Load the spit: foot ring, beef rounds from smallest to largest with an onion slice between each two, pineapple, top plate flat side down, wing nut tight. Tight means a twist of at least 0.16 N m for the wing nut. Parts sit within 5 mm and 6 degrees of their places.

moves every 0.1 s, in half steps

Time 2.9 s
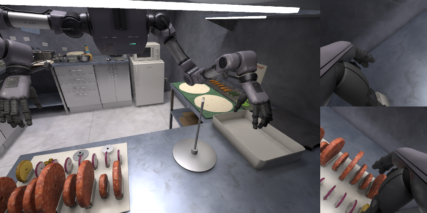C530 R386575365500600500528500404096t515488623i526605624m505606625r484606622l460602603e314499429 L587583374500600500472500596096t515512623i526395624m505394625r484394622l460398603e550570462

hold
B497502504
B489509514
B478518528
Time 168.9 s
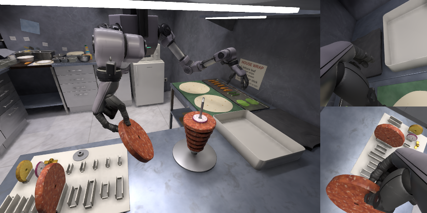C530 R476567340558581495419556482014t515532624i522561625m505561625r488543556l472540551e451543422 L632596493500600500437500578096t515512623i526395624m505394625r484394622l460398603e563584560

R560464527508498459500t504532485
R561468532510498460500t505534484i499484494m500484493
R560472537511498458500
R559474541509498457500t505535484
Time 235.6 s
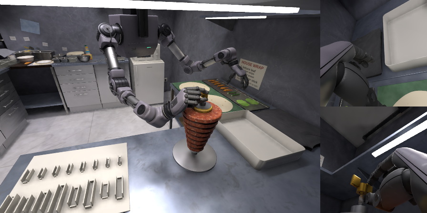C530 R545563380600494498493404474005t515533625i522560626m505545562r488543556l472540551e446581444 L632596493500600500437500578096t515512623i526395624m505394625r484394622l460398603e563584560

hold
R501504498497500500500
R502508501
R500508500
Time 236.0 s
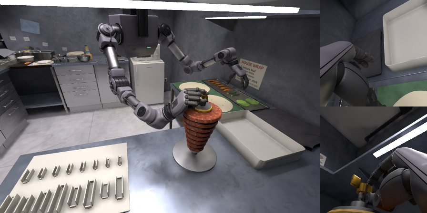C530 R546564380600494498493403476005t515533625i522560626m505545562r488543556l472540551e447579443 L632596493500600500437500578096t515512623i526395624m505394625r484394622l460398603e563584560

R500506500
R500506500
hold
hold
hold
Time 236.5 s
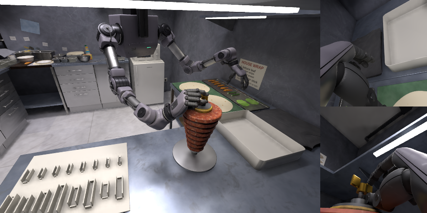C530 R546565380600494498494403476004t515533625i522560626m505545562r488543556l472540551e447579443 L633596493500600500437500578096t515512623i526395624m505394625r484394622l460398603e563584560

hold
hold
Rt501509497i499491497
Rt501503499i500497499
Rt500499500i500501500
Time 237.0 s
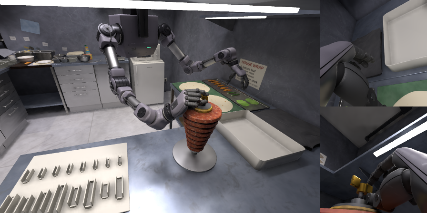C530 R546565380600494498494403476005t515532625i522561626m505545562r488543556l472540551e447579443 L633596493500600500437500578096t515512623i526395624m505394625r484394622l460398603e563584560

hold
Rt500499500
Rt501498500i500501500
Rt500496500i500503500
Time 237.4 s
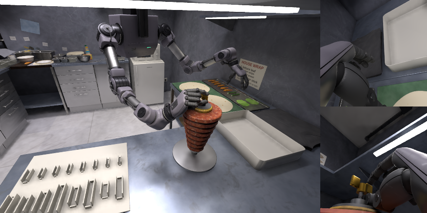C530 R546565380600494498494403476007t515532624i522563626m505545562r488543556l472540551e447579443 L633596493500600500437500578096t515512623i526395624m505394625r484394622l460398603e563584560

Rt501491500i501506500m500499503r500499503l500499502
Rt501490500m500499506r500498506l501498505
Ri500502500m500500507r500497507l501498506
Rt500491500m500500506r500498506l500499505
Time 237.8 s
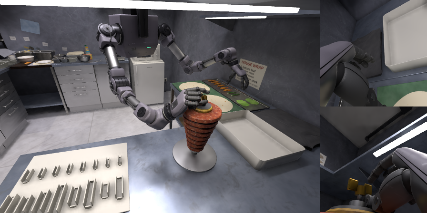C530 R546564379600494498494403476012t515529624i522568626m505544569r489540562l473538556e447579443 L633596493500600500437500578096t515512623i526395624m505394625r484394622l460398603e563584560

Rt500491501m500500506r500499504l500500504
Rt500490501
Rt500490501r500500502
Rt500490501m500500501r500500501l500500501
Rt500489501
hold
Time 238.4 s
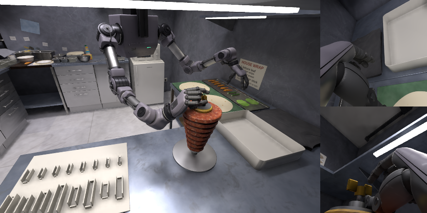C530 R546564379600494498494403476012t515528623i522567626m505544574r489540566l473538559e447579443 L633596493500600500437500578096t515512623i526395624m505394625r484394622l460398603e563584560

Rt500489502
R499508504t500488502
hold
R496508505
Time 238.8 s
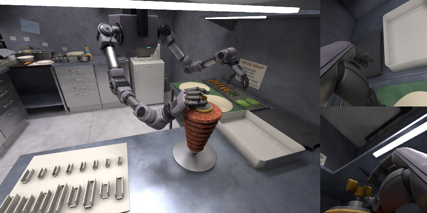C530 R545564379600494498494403477015t514526624i522567626m505544574r489540566l473538560e447579443 L633596493500600500437500578096t515512623i526395624m505394625r484394622l460398603e563584560

R491508506
R478508506500500500500
R466506505500500503500t502491500i500501500
R471504499503498510500t502490500i500503500
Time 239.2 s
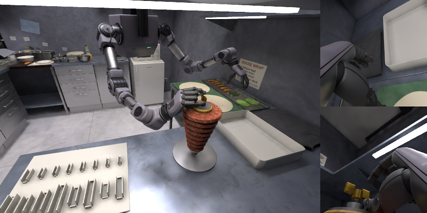C530 R541565380600495498494403477019t514521625i522567626m505544574r489540566l473538560e443582444 L633596493500600500437500578096t515512623i526395624m505394625r484394622l460398603e563584560

R486500492504496518500t502494500i500501500
R502496484506494529500t501491500i500504500
R513494482508494536500t500495500i500502500
R516490482507496538500t499496499i500505500
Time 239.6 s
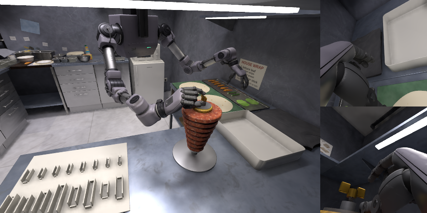C530 R541565377599514503514405473028t517515625i523571626m505544574r489540566l473538560e440582443 L632596493500600500437500578096t515512623i526395624m505394625r484394622l460398603e563584560

R515490483506496539500t498500499i500503500
R515488486508494540500i501505500
R514488488508494540500t499500500i500505500
R512490494508496540500
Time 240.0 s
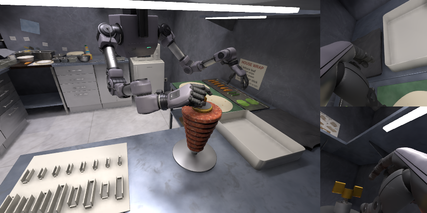C530 R544564375591540508541414470031t515514624i523576626m505544574r489540566l473538560e445579442 L633596493500600500437500578096t515512623i526395624m505394625r484394622l460398603e563584560

R510494497508496540500t500500501
R508494503508496540500t500501500
R505492506508494540500
R503492512506494539500
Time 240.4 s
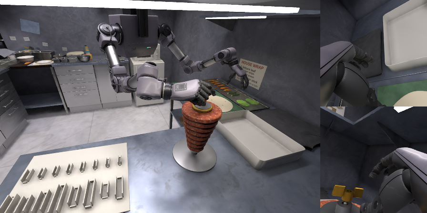C530 R545563375576564514564431467031t515514624i523578626m505544574r489540566l473538560e452574440 L633596493500600500437500578096t515512623i526395624m505394625r484394622l460398603e563584560

R503492517506494539500
R502494521508494540500
R501494523506494542500
R498494526508494540500
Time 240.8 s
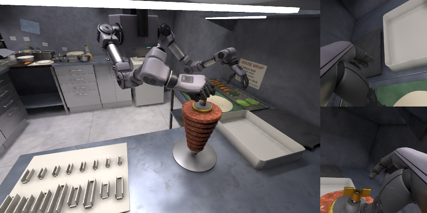C530 R544563380554581521582454467031t515515624i523578626m505544574r489540566l473538560e460567439 L633596493500600500437500578096t515512623i526395624m505394625r484394622l460398603e563584560

R497494528506494539500
R498496523506494532500
R498496516505494524500
R497498510502496514500
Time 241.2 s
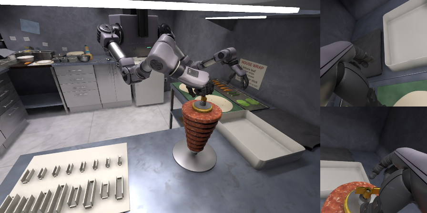C530 R543562385534590527592475469031t515515624i523578626m505544574r489540566l473538560e467561439 L633596493500600500437500578096t515512623i526395624m505394625r484394622l460398603e563584560

hold
hold
hold
R501506496
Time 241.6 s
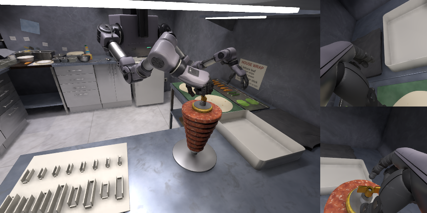C530 R543562385531591527592477469031t515515624i523578626m505544574r489540566l473538560e467560440 L632596493500600500437500578096t515512623i526395624m505394625r484394622l460398603e563584560

R502514491
R500520493
R500522497
R498516496
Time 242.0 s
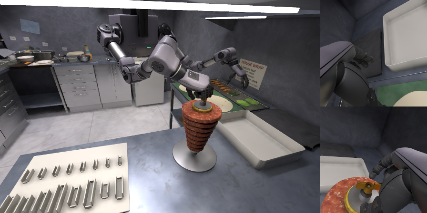C530 R543566384531591527593477470031t515515624i523578626m505544574r489540566l473538560e467561439 L633596493500600500437500578096t515512623i526395624m505394625r484394622l460398603e563584560

R496508489
R490502483
R483502483
R469502487
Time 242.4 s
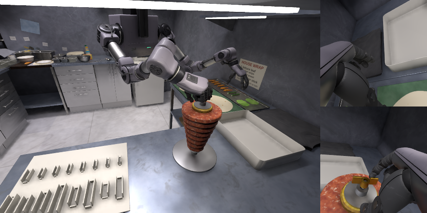C530 R541567381531591527592477469031t515515624i523578626m505544574r489540566l473538560e465560438 L633596493500600500437500578096t515512623i526395624m505394625r484394622l460398603e563584560

R461502496
R458502509
R467500525
R483500537i499495499
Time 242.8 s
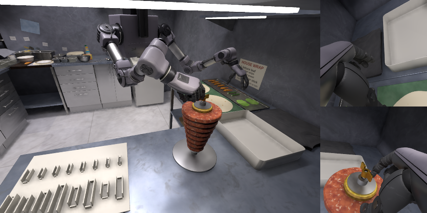C530 R533567383531591526592477469033t515515624i524582626m505544574r489540566l473538560e460566438 L633596493500600500437500578096t515512623i526395624m505394625r484394622l460398603e563584560

R499502542i499494499
R520502537
R534502528i500498500
R542500511
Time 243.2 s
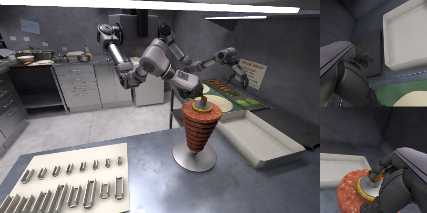C530 R536567390531591526592477469029t515515624i523574625m505544574r489540566l473538560e462569443 L632597493500600500437500578096t515512623i526395624m505394625r484394622l460398603e563584560

R542500494i500502500
R533500475i500504500
R520500463i500506501
R499500457i500506501
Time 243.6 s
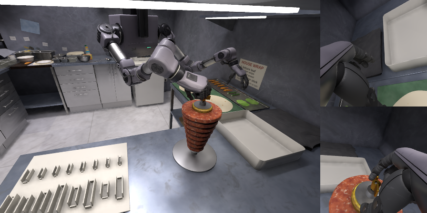C530 R543567386531591527593477470030t515515624i523575625m505544574r489540566l473538560e466563441 L633596493500600500437500578096t515512623i526395624m505394625r484394622l460398603e563584560

R482500460498502499500i500505501
R467500473i500503500
R460500490
R460500510
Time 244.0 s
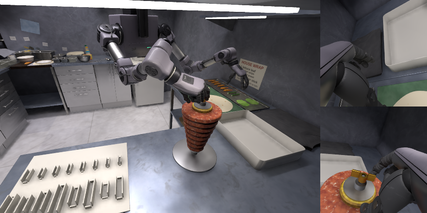C530 R537567380532591526592477469034t515515624i524584626m505544574r489540566l473538560e462563437 L633596493500600500437500578096t515512623i526395624m505394625r484394622l460398603e563584560

R467500525i499496500
R481502536i499494500
R499502542i499493500
R520502540i499493499
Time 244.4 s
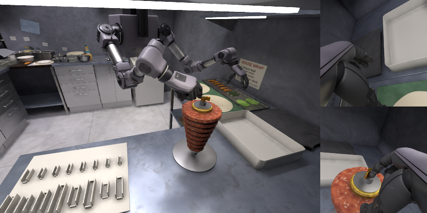C530 R533567386532591526592477469032t515515624i523580626m505544574r489540566l473538560e459569441 L632596493500600500437500578096t515512623i526395624m505394625r484394622l460398603e563584560

R535502530i499496499
R543500512i500499500
R543500492
R533500475i500504501
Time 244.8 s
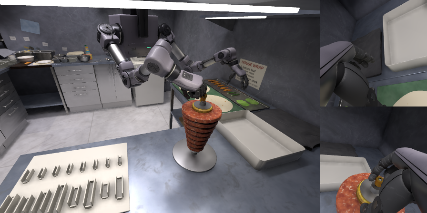C530 R540567389532591526592477469028t515515624i523572625m505544574r489540566l473538560e465567443 L632597493500600500437500578096t515512623i526395624m505394625r484394622l460398603e563584560

R519500464i500506501
R499500457i500506500
R482500460i500505500
R467500473i500503500
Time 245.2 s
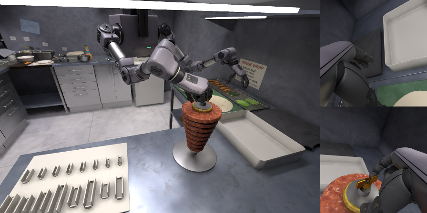C530 R541567382532591527592477470032t515515624i523580626m505544574r489540566l473538560e465561438 L633596493500600500437500578096t515512623i526395624m505394625r484394622l460398603e563584560

R460500490
R460502510
R467500525i499496500
R480502537
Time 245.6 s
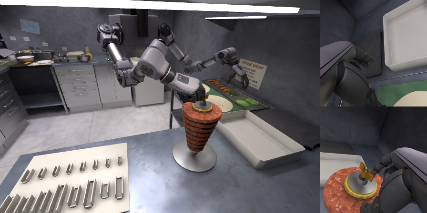C530 R533567383532591526592477469034t515515624i524584626m505544574r489540566l473538560e460566438 L633596493500600500437500578096t515512623i526395624m505394625r484394622l460398603e563584560

R499502542i499493500
R519502539
R534500528i499496499
R543500512
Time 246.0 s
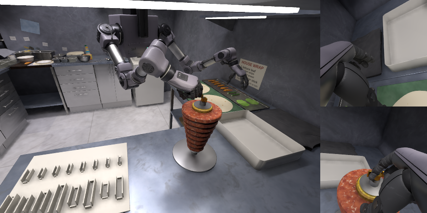C530 R536568389532591526592477469030t515514624i523575625m505544574r489540566l473538560e462570443 L632597493500600500437500578096t515512623i526395624m505394625r484394622l460398603e563584560

R542500494i500501500
R535500476i500504501
R522500464i500506501
R501500458i500506501
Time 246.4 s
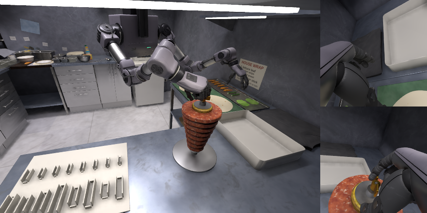C530 R543568386532591527592477470030t515515624i523575625m505544574r489540566l473538560e466564441 L633596493500600500437500578096t515512623i526395624m505394625r484394622l460398603e563584560

R481500461i500505500
R467500473i500503500
R458500489
R458502509
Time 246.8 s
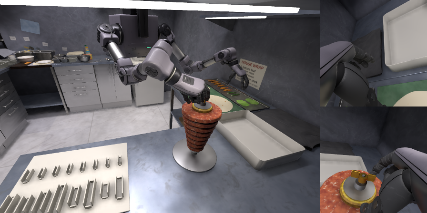C530 R537568380532591526592477469034t515515624i524583626m505544574r489540566l473538560e462563437 L633596493500600500437500578096t515512623i526395624m505394625r484394622l460398603e563584560

R467500525i499496500
R483502537i499494500
R499502542i499493500
R518502540i499492499
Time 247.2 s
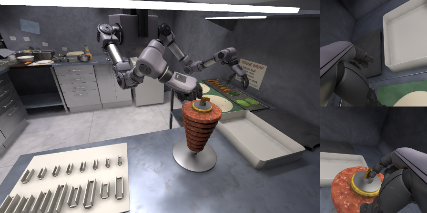C530 R533568386532591526592477469032t515515624i523579626m505544574r489540566l473538560e459570441 L632596493500600500437500578096t515512623i526395624m505394625r484394622l460398603e563584560

R533500529
R543500512i500499500
R543500492i500502500
R533500475i500504501
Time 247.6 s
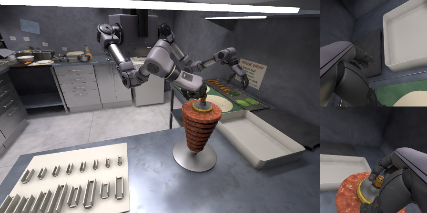C530 R540568389532591526592477469028t515515624i523572625m505544574r489540566l473538560e465568443 L632597493500600500437500578096t515512623i526395624m505394625r484394622l460398603e563584560

R520500465i500506501
R508500466i500507501
R499500474
R497500488i500503500
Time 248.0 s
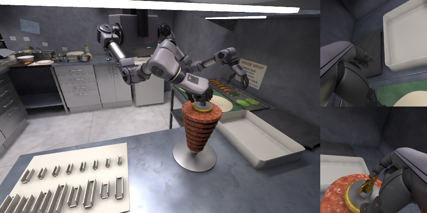C530 R543568383532591527592477469032t515515624i523579626m505544574r489540566l473538560e466562440 L633596493500600500437500578096t515512623i526395624m505394625r484394622l460398603e563584560

hold
hold
hold
R503498500514496505500t500501500
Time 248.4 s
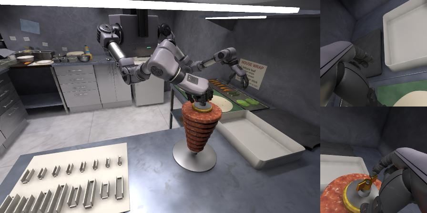C530 R542568383531591527592477469032t515515624i524581626m505544574r489540566l473538560e466562439 L633596493500600500437500578096t515512623i526395624m505394625r484394622l460398603e563584560

R507496500528492509500t501510499i499491499m500500499r500500499l500500499
R510492500534492510500t502524495i498476495m500500497r500500497l500500497
R509494502532492511500t502530492i497471492
R506496502521496508500t499495501i500504501m500500501r500500501l500500501
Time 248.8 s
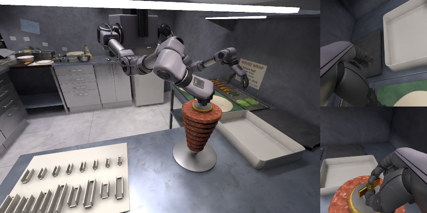C530 R544567384523584549595491472001t516538620i522563623m505544571r489540563l473538557e469548433 L633596493500600500437500578096t515512623i526395624m505394625r484394622l460398603e563584560

R503498500t499491503i500502501
R503502500t499483505i501508503
R507500500t500496502i500502501m500500501r500500501
R508498499t500500501i500501501
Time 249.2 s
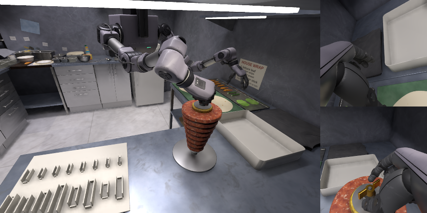C530 R545567384522583550595492471020t515523625i523571626m505544574r489540566l473538559e469544433 L633596493500600500437500578096t515512623i526395624m505394625r484394622l460398603e563584560

Rt501511498i499491498m500500499r500500499l500500499
R501500498506504499500t500502500i500498500m500500501r500500501l500500501
R498502499510512497500t500499500i500499500r500500501
R497502498516520495500m500500501r500500501l500500501
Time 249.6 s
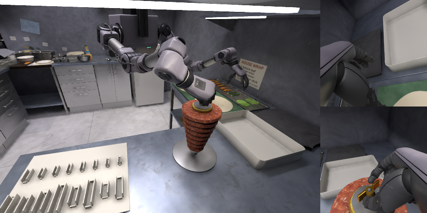C530 R545567384526581553594492465014t515526624i522567625m505544575r489540567l473538560e469544433 L633596493500600500437500578096t515512623i526395624m505394625r484394622l460398603e563584560

R496506499522528494500
R496504499525530493500
R494504501523530492500
R494504501522532491500
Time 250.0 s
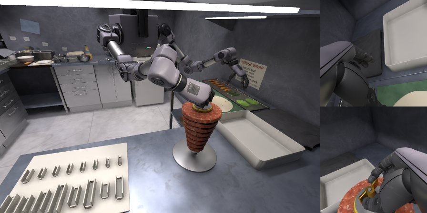C530 R545567384542570558584495445016t515525624i522568626m505544575r489540567l473538560e465556435 L633596493500600500437500578096t515512623i526395624m505394625r484394622l460398603e563584560

R494504501520534490500
R494504501518534489500
R494506501517532487500t501501500
R494506501517530487500i500499500
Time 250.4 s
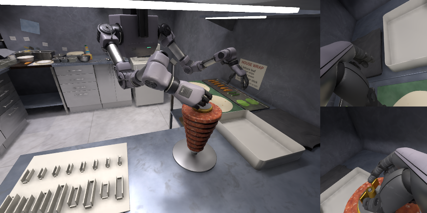C530 R545567384561558554568497427017t514524625i522569626m505544575r489540567l473538560e460569440 L633596493500600500437500578096t515512623i526395624m505394625r484394622l460398603e563584560

R494506501516528489500
R496506502512526491500
R496506502509522492500i500498500
R494506501508520493500t503502500
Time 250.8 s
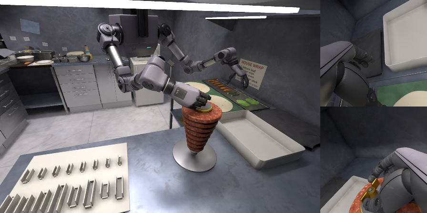C530 R545567384573549547555498417017t513524624i522570626m505544575r489540567l473538560e457577446 L633596493500600500437500578096t515512623i526395624m505394625r484394622l460398603e563584560

R494506501508520493500i500497500
R496506502508522493500t504503500i500496499
R496508502506522492500
R496508502506520492500i500495498
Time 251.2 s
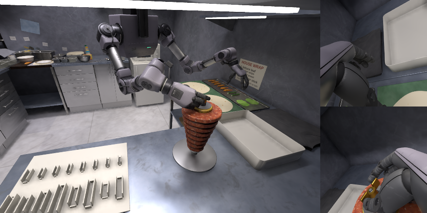C530 R545567385582543538543499410017t513525625i523570626m505544575r489540567l473538560e457582452 L633596493500600500437500578096t515512623i526395624m505394625r484394622l460398603e563584560

R497508500505520494500t505503499
R496508502506522495500i499494498
R496510502508522493500
R496510502506518495500t504508499i499492498m500500499r500500499l500500499
